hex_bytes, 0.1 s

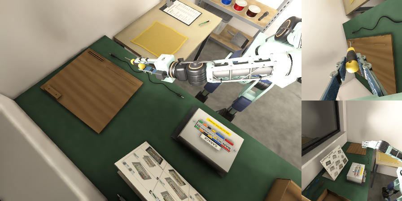R -14 543 436, -70 50 51, 42 86 -28, 31. Base. Camera 755, 5 91 42, 100 -6 0

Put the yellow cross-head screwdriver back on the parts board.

80581986B83B7FE65CFDC800800800
